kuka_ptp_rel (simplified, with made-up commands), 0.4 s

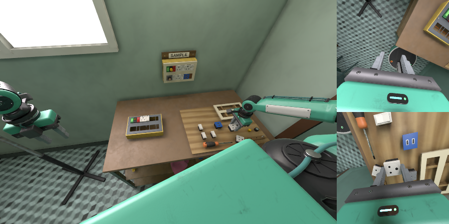R joints 71 101 -103 112 81 -59 -62, 328 -597 98, 0 0 -100, 96 -27 0, 43. L joints 88 59 -81 119 93 -97 59, 496 277 317, 0 1 -100, -1 -100 -1, 48. Torso joints 704. Base. Head -24 49. Camera 125 -33 712, 60 -27 -75, -41 -91 0

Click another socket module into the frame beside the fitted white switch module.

R: PTP_REL {A1 0.22, A2 -7.93, A3 3.90, A4 4.52, A5 -3.03, A6 -5.27, A7 13.53}
R: GRIP(33.7)
L: PTP_REL {A1 -0.02, A2 0.04, A3 -0.01, A4 0.05, A5 -0.03, A6 0.03, A7 0.01}
